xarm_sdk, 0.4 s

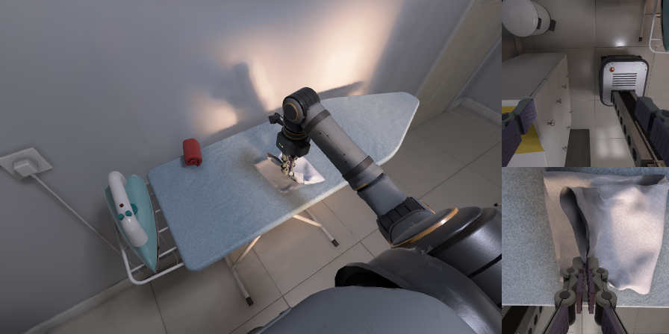R 458 -374 937, 3 0 -100, 0 -100 0, 2. L 402 337 1197, 0 0 -100, 0 -100 0, 106. Camera 119 -40 1501, 54 -33 -77, -52 -85 0
right.set_servo_cartesian([458.5, -374.4, 936.6, -179.9, -1.9, -0.2])
right.set_gripper_position(18)
left.set_servo_cartesian([401.9, 337.3, 1197.4, -179.9, 0.1, 0.0])
left.set_gripper_position(850)

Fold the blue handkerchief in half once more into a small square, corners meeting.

right.set_servo_cartesian([458.5, -366.5, 924.7, -179.8, -2.0, -0.1])
right.set_gripper_position(45)
left.set_servo_cartesian([401.9, 337.2, 1197.4, -180.0, 0.0, 0.0])
